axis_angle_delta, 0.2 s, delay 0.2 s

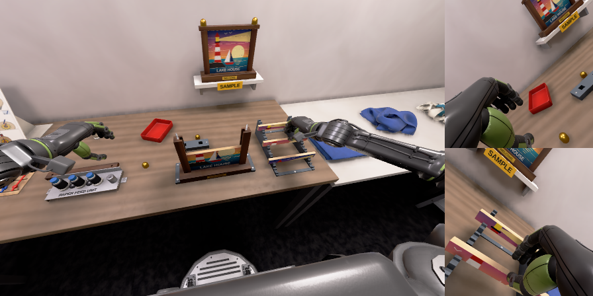R 534 -380 105, 34 1 -94, 94 3 34, 21, tips 15 29 124, 21 65 126, 4 64 125, -12 65 122, -28 67 109. L 458 290 223, 41 -10 -91, -88 21 -42, 49, tips 14 -15 124, 20 -78 126, 4 -79 125, -12 -79 122, -28 -81 109. Base. Camera 100 -13 552, 66 -10 -74, -15 -99 0

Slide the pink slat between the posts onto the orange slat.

right position: 0.0 0.2 -0.3; rotation: -0.52 0.55 -0.65 0.2; gripper: 2.1; thumb: 0.0 0.0 0.0; index: 0.0 0.1 0.0; ring: 0.0 0.0 0.0
left position: 0.0 0.0 0.0; rotation: -1.00 0.00 0.06 0.1; gripper: 4.9; thumb: 0.0 0.0 0.0; index: 0.0 0.0 0.0; middle: 0.0 0.0 0.0; ring: 0.0 0.0 0.0; little: 0.0 0.0 0.0
